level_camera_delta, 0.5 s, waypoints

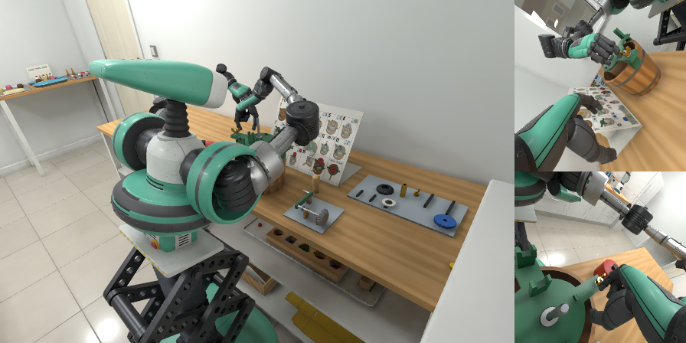R -81 444 1088, -2 100 0, -99 -2 16, 23, tips 15 20 124, 14 74 125, 7 43 74, -9 40 66, -21 39 59. L -84 446 1300, 37 93 -3, -51 23 83, 76, tips 16 -1 124, 24 -93 126, 6 -92 125, -10 -40 66, -21 -39 60. Base. Camera 669, -5 52 86, 100 9 0

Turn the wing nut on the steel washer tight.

R476500482500503500498t500500500i502495500m500500500r500500500l500500499 L500500499500500500499t500500500m500500500r500500500l500500500 B500500500
